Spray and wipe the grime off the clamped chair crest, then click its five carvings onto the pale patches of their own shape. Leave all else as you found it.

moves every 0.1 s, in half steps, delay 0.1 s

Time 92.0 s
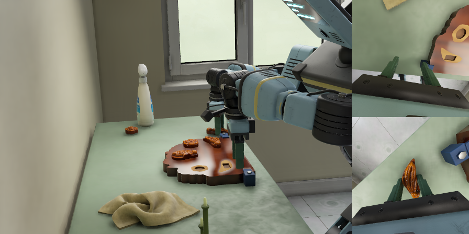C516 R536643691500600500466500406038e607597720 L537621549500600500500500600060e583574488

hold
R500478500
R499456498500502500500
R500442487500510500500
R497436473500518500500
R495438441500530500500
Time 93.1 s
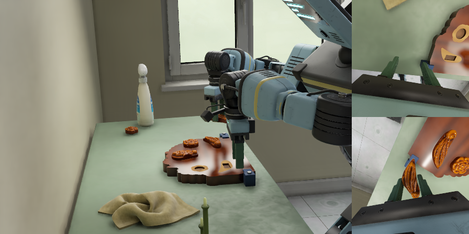C516 R534623665500600501432501427038e587588717 L537621549500600500500500600060e583574488

R489498379498546501500
R489498377497548499500e399446439
R489500377499548498500
R490500375500548500500
R489498377499548503500
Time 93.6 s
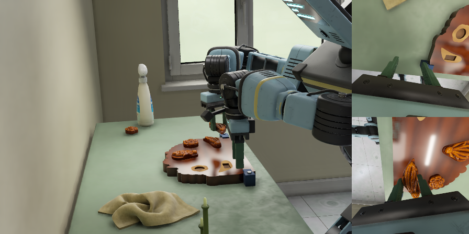C516 R531622631501600501407501463038e559573702 L537621549500600500500500600060e583574488

R487498380498546501500
R487500384498544501500e434474398
R488504394498540501500
R491516417498534501500
R494524439498528501500
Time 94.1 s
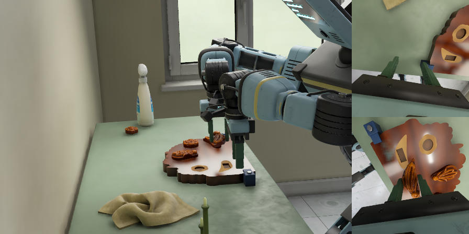C516 R528622599500600501400500504038e540563675 L537621549500600500500500600060e583574488

R495528466498516501500
R498524488500506500500
R499516498
R498508501
R498504501
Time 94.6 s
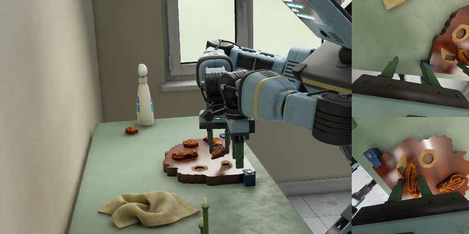C516 R528628590500600500402500517038e536563667 L537621549500600500500500600060e583574488

R500504500
hold
hold
hold
R512508492
